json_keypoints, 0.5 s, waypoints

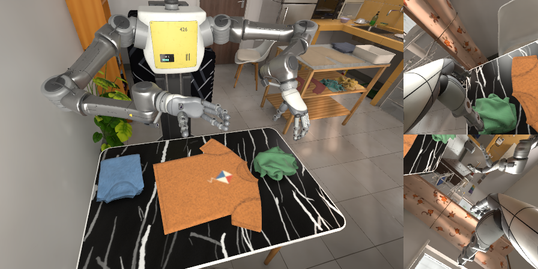R 724 1 1128, 98 22 3, -22 98 -4, 104, tips 9 -10 133, 25 112 135, 6 113 135, -11 113 131. L 617 362 989, 0 0 -100, -96 -28 0, 104, tips 9 10 133, 25 -112 135, 6 -113 135, -11 -113 131. Base. Camera 1094 -113 1461, -71 20 -67, 23 97 4
{"right": {"points": [607.1, -25.3, 1124.3, 737.6, -59.4, 1129.9, 710.8, 61.2, 1125.1], "thumb": [8.8, -10.0, 133.1], "index": [24.8, 112.3, 134.9], "middle": [6.5, 112.8, 135.3], "ring": [-11.4, 113.2, 131.3]}, "left": {"points": [616.6, 362.3, 1109.5, 557.1, 344.8, 989.5, 675.9, 379.3, 989.4], "thumb": [8.8, 9.9, 133.1], "index": [24.9, -112.4, 134.9], "middle": [6.5, -112.6, 135.3], "ring": [-11.3, -113.2, 131.3]}, "base": [0.0, 0.0, 0.000]}

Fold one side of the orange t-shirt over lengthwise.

{"right": {"points": [718.0, -82.1, 1077.3, 741.1, -134.7, 955.1, 825.6, -56.3, 999.9], "thumb": [8.8, -9.9, 133.1], "index": [24.9, 112.2, 134.9], "middle": [6.5, 112.7, 135.4], "ring": [-11.4, 113.0, 131.4]}, "left": {"points": [616.0, 362.2, 1109.3, 556.4, 345.3, 989.3, 675.5, 378.8, 989.2]}, "base": [-0.1, -0.2, 0.000]}
